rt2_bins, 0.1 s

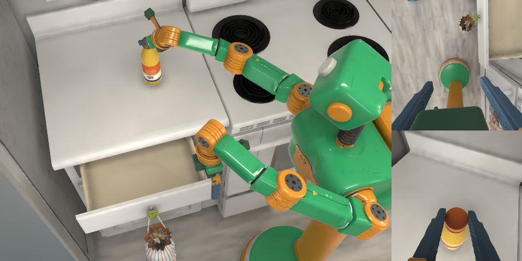R 413 -627 383, 22 -70 -68, -96 -30 0, 36. L 375 -57 405, 0 0 -100, 0 -100 0, 80. Camera 547 430 1450, -15 -52 -84, -96 29 -1

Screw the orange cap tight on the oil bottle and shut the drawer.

0 128 127 127 128 128 128 255 128 127 128 128 128 128 0
